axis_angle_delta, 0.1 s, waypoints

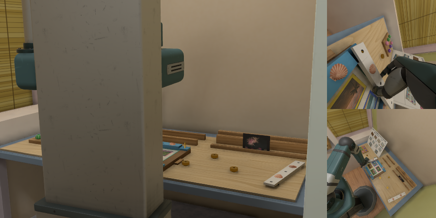R 490 323 858, 50 -15 -85, 29 96 1, 17, tips 15 25 124, 15 68 125, 6 44 63. Base. Camera -751 -404 1259, 91 37 -19, 37 -93 -1

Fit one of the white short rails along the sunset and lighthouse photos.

position: 0.0 1.1 -0.2; rotation: -0.16 -0.73 0.66 10.5; gripper: 0.3; thumb: 0.2 1.3 -0.3; index: 0.2 -1.3 -0.3; middle: 0.0 0.0 0.0
base: 0.0 0.0 0.0
